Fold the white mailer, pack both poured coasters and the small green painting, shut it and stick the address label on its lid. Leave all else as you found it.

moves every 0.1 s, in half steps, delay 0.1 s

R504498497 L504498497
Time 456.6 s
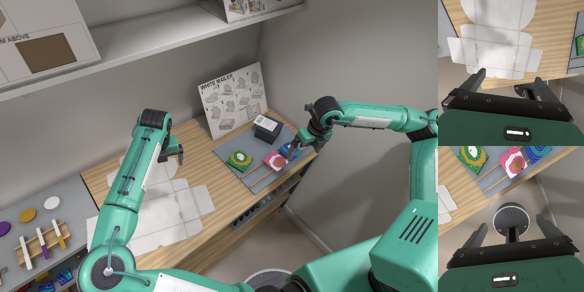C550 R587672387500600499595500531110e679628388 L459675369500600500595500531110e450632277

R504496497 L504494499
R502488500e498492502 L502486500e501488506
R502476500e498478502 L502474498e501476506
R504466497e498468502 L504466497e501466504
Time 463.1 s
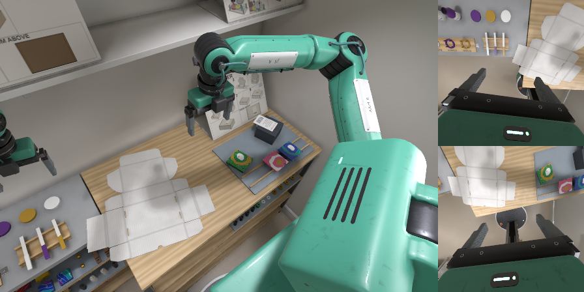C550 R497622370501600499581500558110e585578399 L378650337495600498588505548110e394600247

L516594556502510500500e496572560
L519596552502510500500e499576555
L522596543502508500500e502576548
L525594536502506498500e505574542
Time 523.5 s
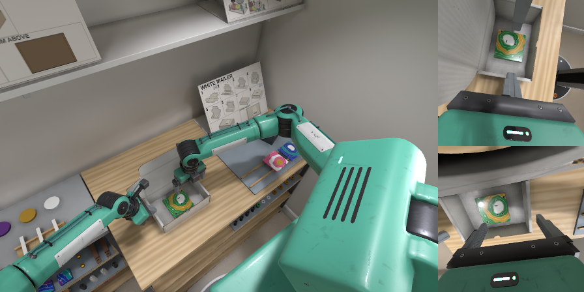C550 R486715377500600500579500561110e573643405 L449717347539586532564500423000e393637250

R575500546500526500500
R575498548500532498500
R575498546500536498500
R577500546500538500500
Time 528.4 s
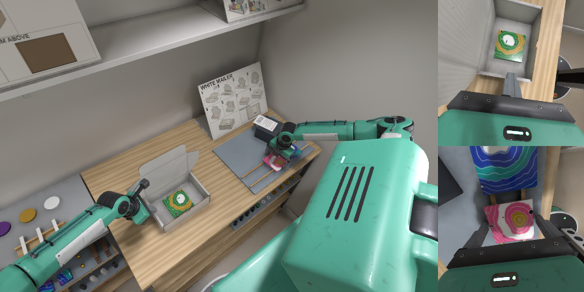C550 R584738426500600500569500427095e654636387 L449717348539586532564500423000e393637250

hold
hold
R502498498500500500492
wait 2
R500466498
R500436498e515472493
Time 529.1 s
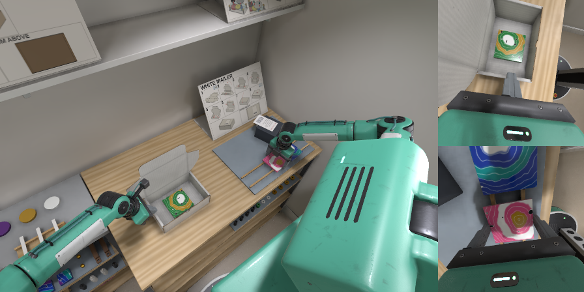C550 R584736426500600500569500427095e655635386 L449717348539586532564500423000e393637250

R500422498
R499422496
R490426491
R482434489500498500500
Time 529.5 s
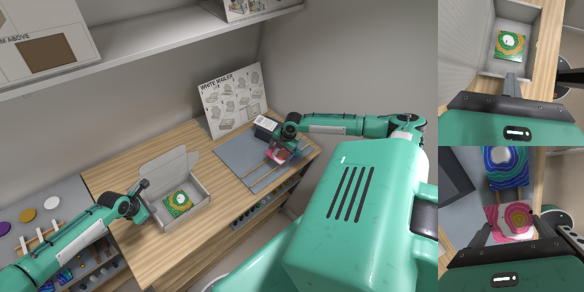C550 R584720426500600500569500427095e659629384 L449717348539586532564500423000e393637250

R462448482500486500500
R445466475500474500500
R434484473500466498500
R434496471500464498500
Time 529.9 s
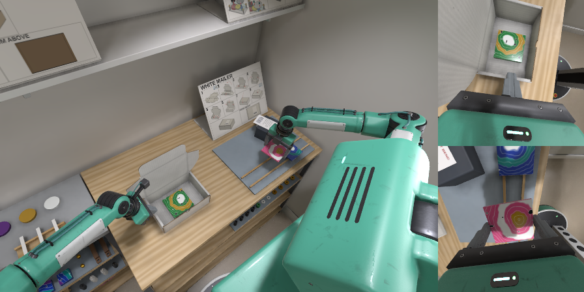C550 R573712421500600500580500440095e655630387 L449717348539586532564500423000e393637250

R434500469500464500500
R434498469500464502500e452510530
R434498469500464500500e447506533
R432498469500462500500e443512532
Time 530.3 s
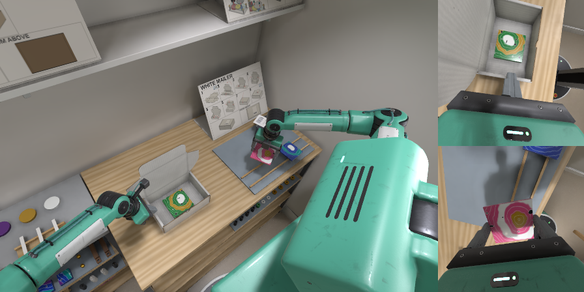C550 R558713415500600500593500465095e645632394 L449717348539586532564500423000e393637250

R432498469500462500500
R434498471500464500500
R434500471500464500500
R434500469500464500500
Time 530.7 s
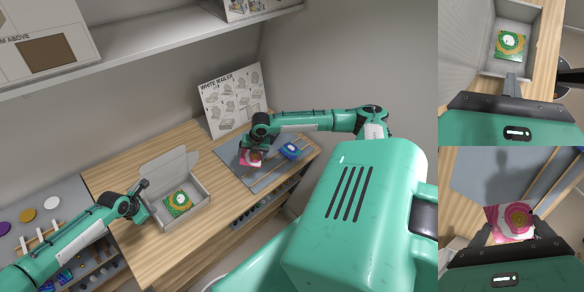C550 R545713410500600500599500489095e636635398 L449717348539586532564500423000e393637250

R434498469502464500500
R434498471502464502500e435504521
R434500471500462500500
R434498469500462500500
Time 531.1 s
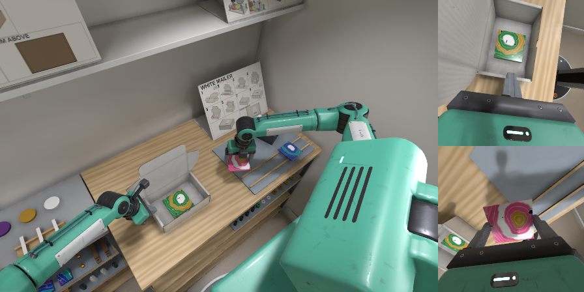C550 R530714404500600501598500517095e623637403 L449717348539586532564500423000e393637250

R436498468500464500500
R438498468500464500500
R437498464500464500500
R439498462500464500500
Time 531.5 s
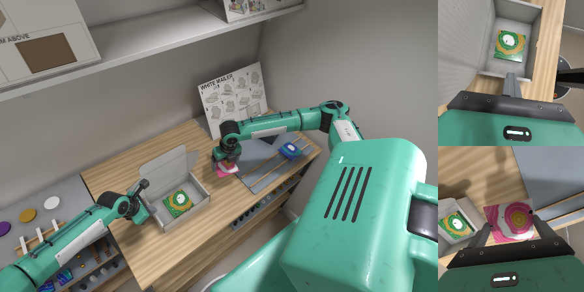C550 R516714398501600500590499544095e608639406 L449717348539586532564500423000e393637250

R438500460500468502500e432502504
R440500458500476502500
R442498457500486500500
R442498457
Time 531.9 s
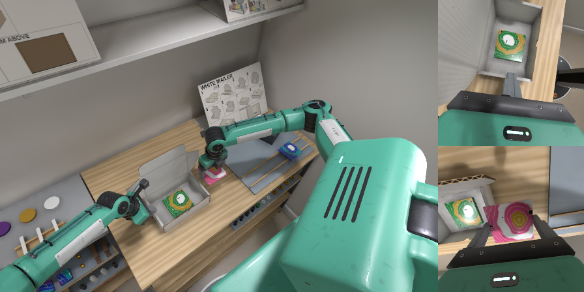C550 R500714388500600500578500563095e589641407 L449717347539586532564500423000e393637250

R442498457
R442498457
R442498457
R442498457e428504484
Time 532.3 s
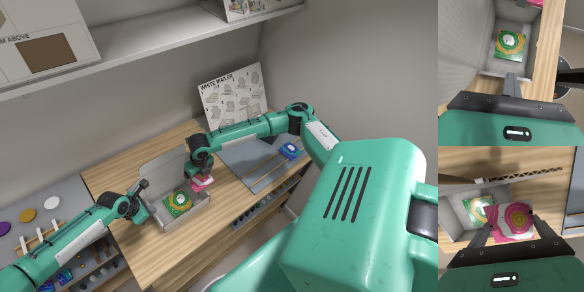C550 R488714380500600500578500563095e578643406 L449717347539586532564500423000e393637250

R444498459e430502482
R444500459e433506479
R446512459
R451526464
